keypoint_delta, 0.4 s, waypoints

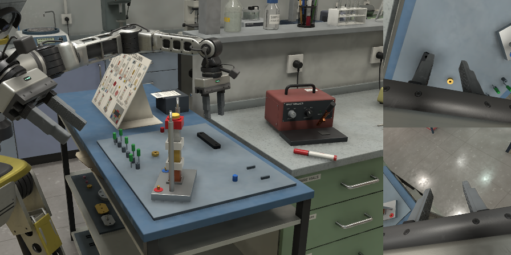R -207 263 711, 77 62 -14, -18 0 -98, 55. L 74 447 1352, 7 99 -9, -77 0 -64, 47. Base. Camera 607, 0 34 94, 100 0 0

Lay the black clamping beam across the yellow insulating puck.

R500500500 L479601651502493477519493448 B500500500
